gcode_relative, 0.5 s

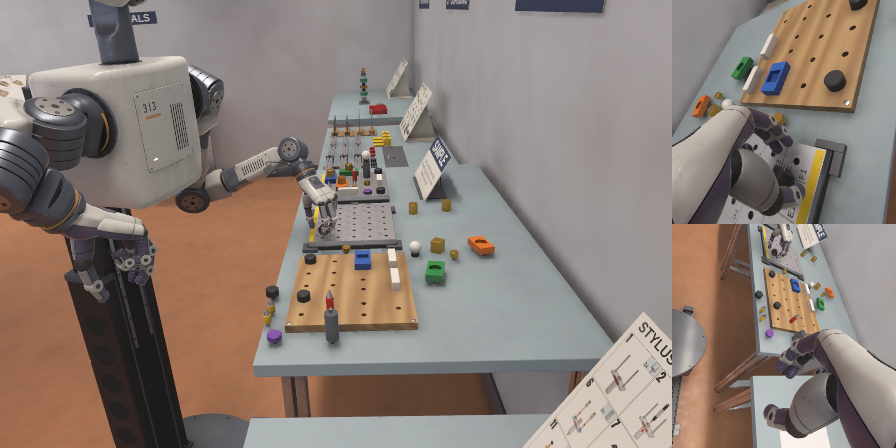R 295 -381 254, 0 1 -100, 26 97 0, 39, tips 15 20 124, 24 74 126, 6 74 125, -10 40 66, -22 39 59. L 315 333 39, 1 -1 -100, -87 49 -1, 44, tips 15 -16 124, 24 -75 125, 6 -75 125, -10 -40 66, -21 -39 59. Base. Camera 792 -872 589, -31 87 -39, 95 31 -5

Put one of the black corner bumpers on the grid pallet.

T2 G91 G1 X0.0 Y0.3 Z29.1 A0.0 B0.0 C0.0 S42.6
